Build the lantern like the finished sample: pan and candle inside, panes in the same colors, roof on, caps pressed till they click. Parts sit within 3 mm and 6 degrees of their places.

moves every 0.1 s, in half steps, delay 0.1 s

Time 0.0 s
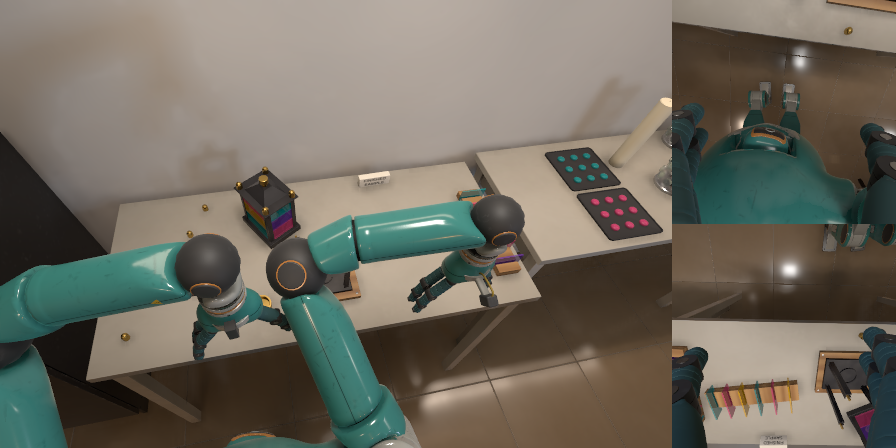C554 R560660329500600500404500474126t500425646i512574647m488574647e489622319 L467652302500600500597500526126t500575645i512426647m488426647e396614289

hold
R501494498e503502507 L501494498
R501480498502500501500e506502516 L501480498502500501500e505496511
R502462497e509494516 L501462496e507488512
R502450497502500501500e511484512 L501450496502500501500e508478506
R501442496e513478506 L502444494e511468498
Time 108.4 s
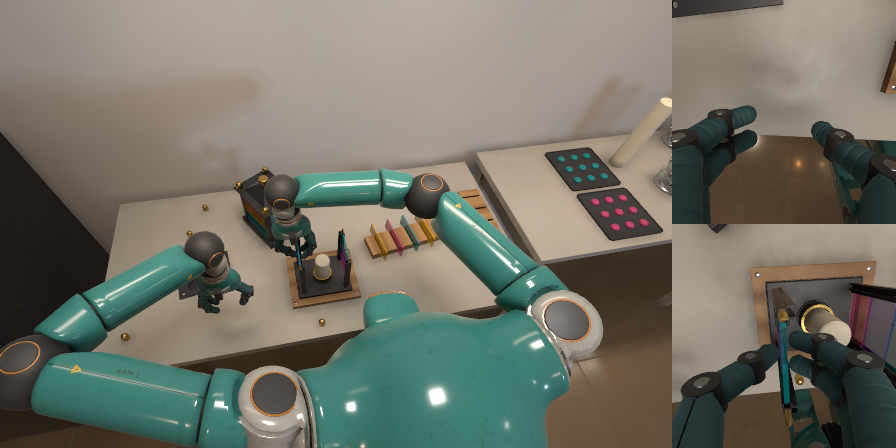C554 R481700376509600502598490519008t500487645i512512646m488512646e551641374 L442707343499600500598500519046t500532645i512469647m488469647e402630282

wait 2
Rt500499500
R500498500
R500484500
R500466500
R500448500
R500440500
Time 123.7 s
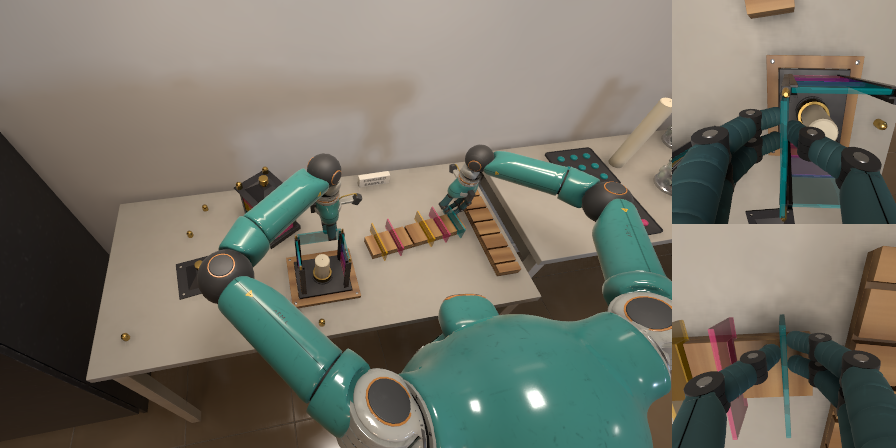C554 R597724433498600507594500533003t500489645i512510647m488510647e656653382 L503697389508600502516501401000t500508644i512492646m488493646e458641325

R500480500499498502500t500511495i500492496m500492496 L499538504476500496500
R499460502t500522487i500484491m500484491 L499538504479500496500
R499438502500500500500t500529481i500478487m500477487 L498538503479500496500i500523487m500519490
R500424500t500527482i500479488m500478488 L497536505476500496500
R500434500t500526483 L498538506476500496500
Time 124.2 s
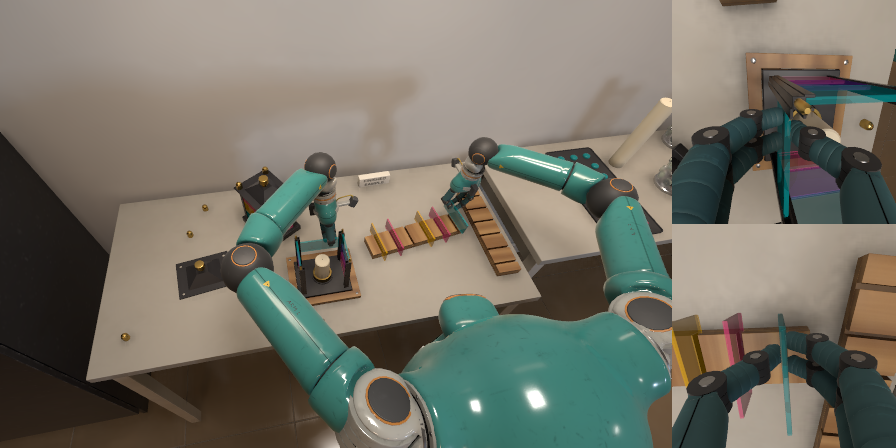C554 R597716433497600507594500534000t500492644i512507646m488508646e657649382 L503707390512597481515480403000t500509645i512493646m488494645e465647332

R500454500t500526484i500478489 L497540505479500496500
R499476502 L498550503485500497500
R499490502 L499556502i500521489m500517492
L499548502497500501500
L499530502
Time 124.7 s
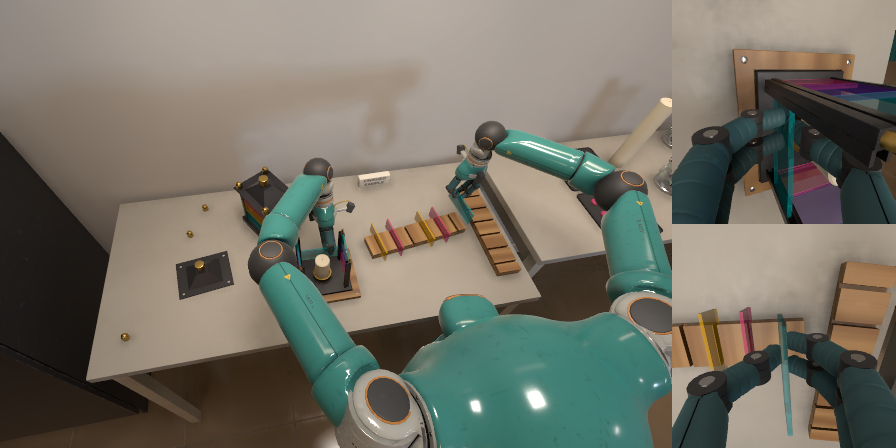C554 R597705433497600507594500533000t500492644i512508646m488508646e657644382 L503719390515593466515464408000t500511646i512494645m488494645e474654339

L497516501
hold
hold
hold
hold
R496484499498508499500 Lt500484492i500511495m500509496
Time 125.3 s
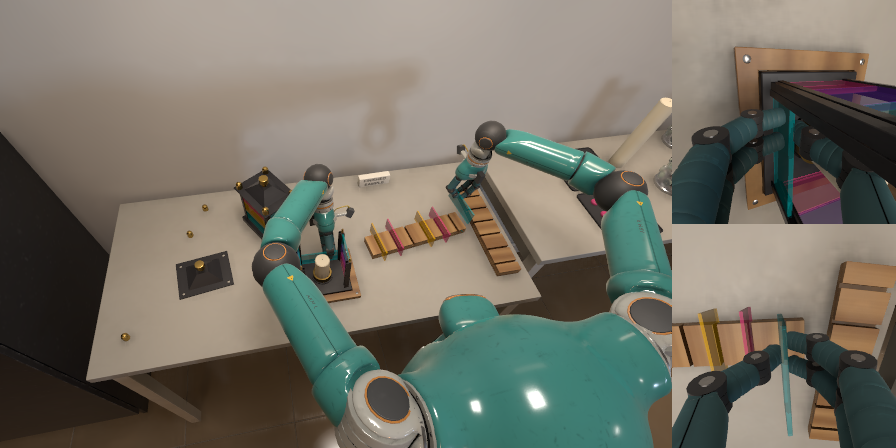C554 R598705433497600507594500533000t500492644i512508646m488508646e657644382 L503723390515593466515464408000t500511646i512494645m488494645e475656339

R489470495498516499500 Lt500501500i500501500m500501500
R465466484501524498500 L498500503t500501500i500499500m500499500
R443472470499530497500 L499496502t500502500i500497500m500497500
R428474464499534497500 L499478502t500502499i500495500m500495500
R421478460499536497500 L499454502503500499500m500496500
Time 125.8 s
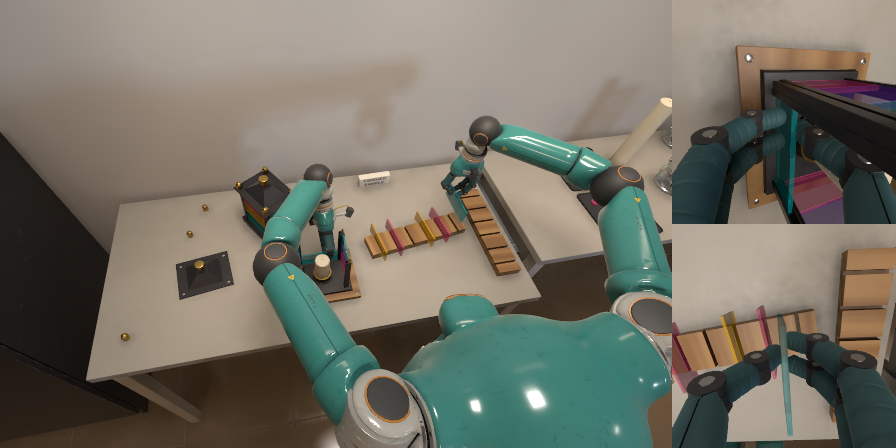C554 R591699430499600507599499517000t500492644i512508646m488508646e653641384 L503723391514593465515463408004t500514646i512493645m488493645e476656339

R418480457499536497500 L499426509512500501500
R421482457499536497500 L498406513519498503500i500498501m500498501
R421482457499536497500 L499396512517494507500i500497501m500497501
R421482457499536497500 L499394504513488506500
R422482458499538497500 L496394499508484506500m500497501e486436486
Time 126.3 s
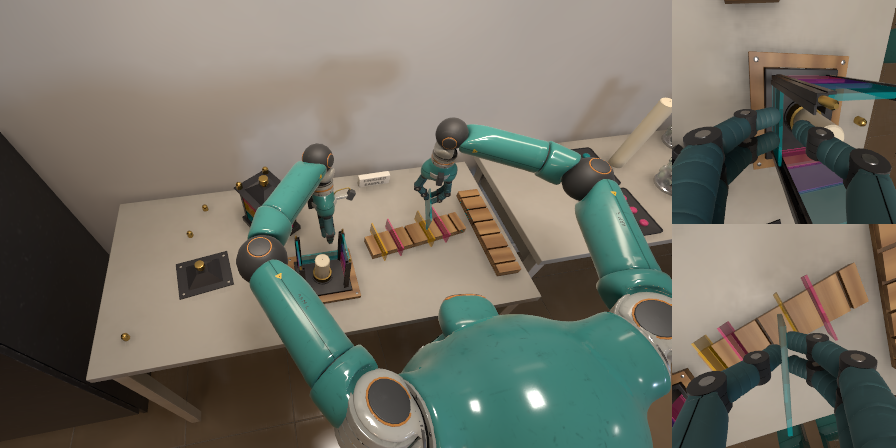C554 R569693419504600506599497484000t500492644i512508646m488508646e636639386 L502703393513596476517474405010t500516645i512488646m488489645e470645336

R423482456501538498500 L486398496507480507500
R424482452501536498500 L459426482509476508500i500499501
R425482450499536497500 L430462468509474508500
R427480447499536497500 L412500463507478507500i500499500
R429480444499536497500 L407528462506482506500
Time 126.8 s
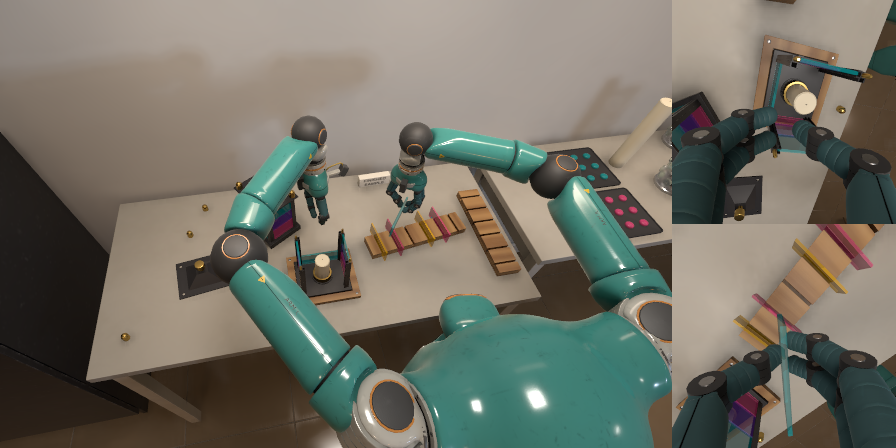C554 R549688406508600505587495451000t500492644i512508646m488508646e616636384 L494681390509599487537485408013t500516645i512486647m488486646e462632328

R433480441498536499500 L407542462506482506500
R437480439501536498500 L407542462507482507500
R438480437501536498500 L410542462507482507500
R439482436499536497500 L412544463506482506500
R439482436499536497500 L423556468506482506500
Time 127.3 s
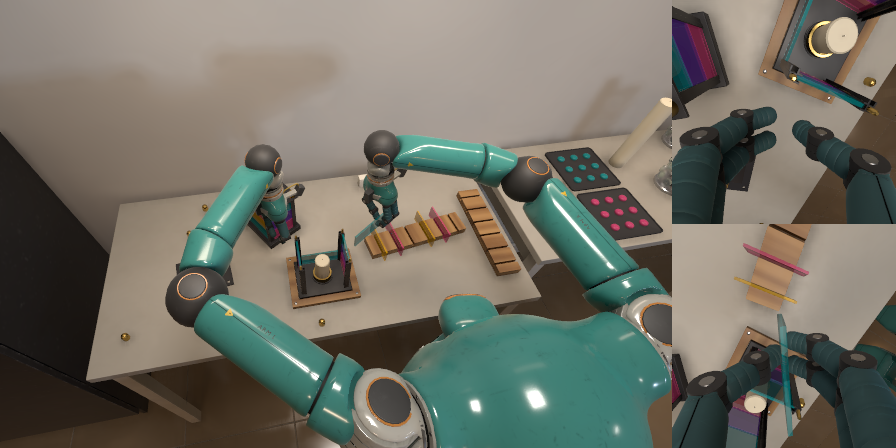C554 R531683390511599502566494425000t500492644i512508646m488508646e598632378 L469691381505600495553493416013t500516645i512486646m488486646e449635311

R437480436499536497500 L442566476507484507500
R438480437499536497500 L467562485506488506500
R441482437499536497500 L487546494502492504500
R444490443500536500500 L498526499502496501500
R452500453500532500500 L502508501502498501500
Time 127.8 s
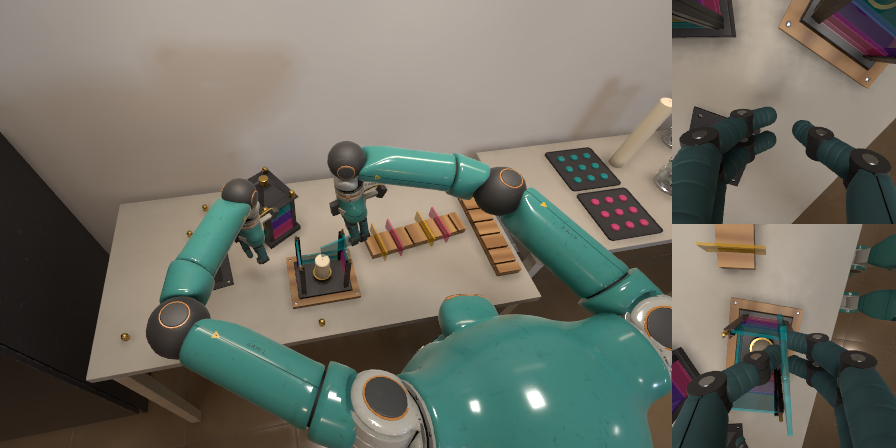C554 R514678373514599497537492408000t500492644i512508646m488508646e580629366 L455705375501600500564499423013t500516645i512486646m488486646e444640302

R467512473501524498500
R482522491501518498500
R493516500
R498506503
L500500500
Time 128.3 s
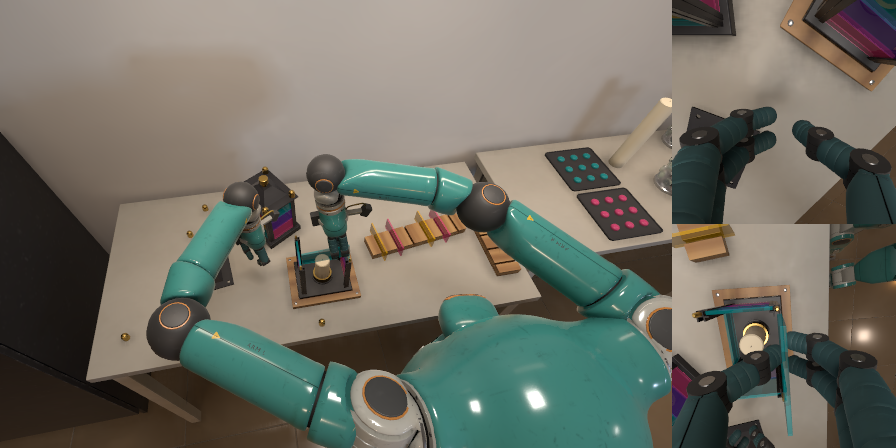C554 R507681367514599495517493402000t500492644i512508646m488508646e572630358 L455707375500600500565500424013t500516645i512486646m488486646e444640301

hold
hold
hold
R502512501497500501500
R502522501
R500526500499498502500
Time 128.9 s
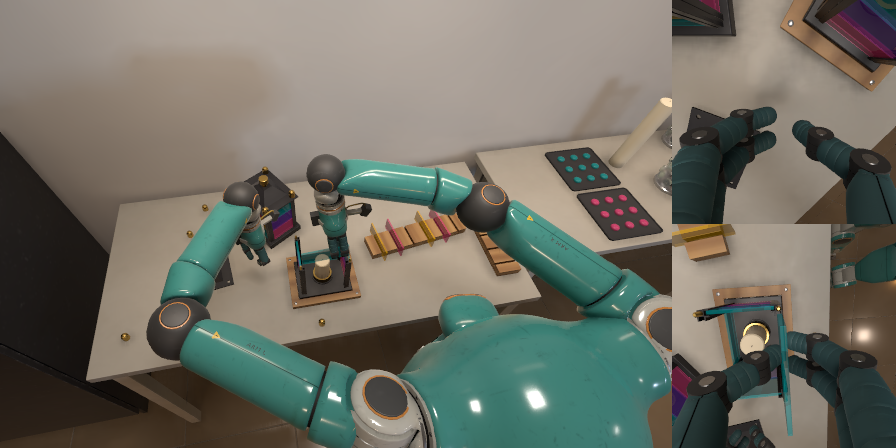C554 R506682367513599495518492402000t500492644i512508646m488508646e572631358 L455707375500600500564500424013t500516645i512486646m488486646e444640301

R500524500
R500518500t500525485i500478488m500477488
R500514500
R498510499
R498508499
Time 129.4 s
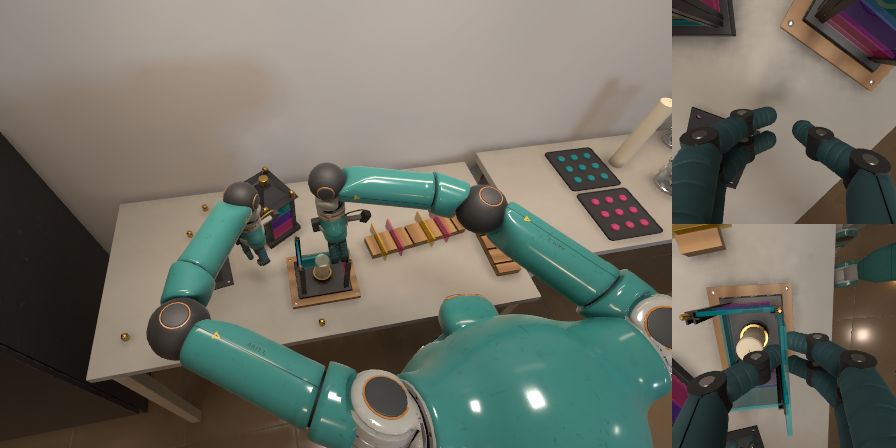C554 R506687367513599494519492402000t500492644i512508646m488508646e573634360 L455707375500600500564500424013t500516645i512486646m488486646e444640301

R498506499498500503500
R500508500498500506500
R502508501498502506500
R504508501498502506500
R503510499497500508500
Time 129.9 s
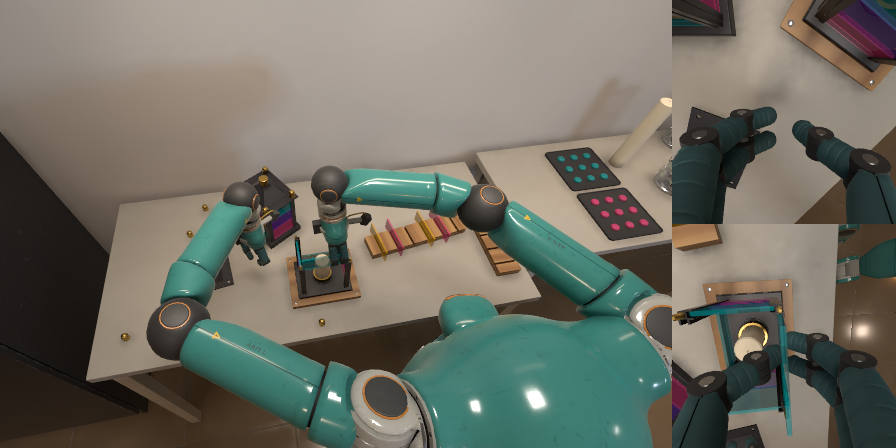C554 R506689367510599493518492402000t500492644i512507646m488508646e575635362 L455707375500600500564500424013t500516645i512486646m488486646e444640301

R504512501498500506500
R504510501499500504500
hold
R500500500
hold
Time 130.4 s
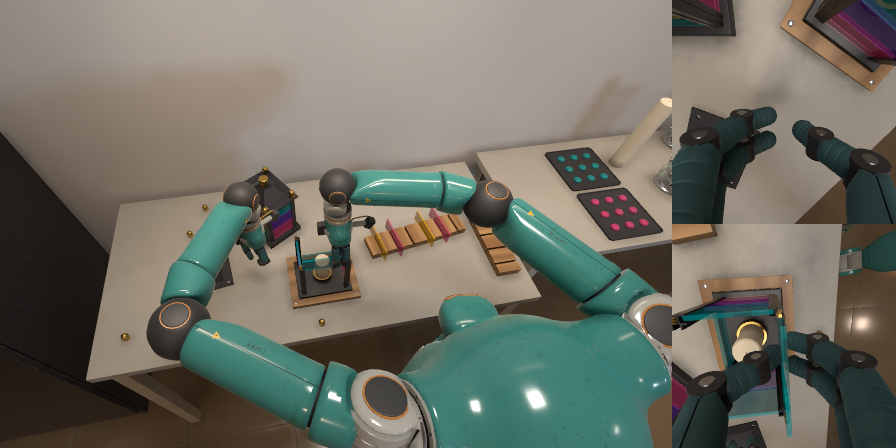C554 R507692367505600492519492402000t500492644i512508646m488508646e579637366 L455707375500600500564500424013t500516645i512486646m488486646e444640301

R500502500
R500512500507500500500
R499524497515500503500
R501534496521500504500
R502540497523500506500
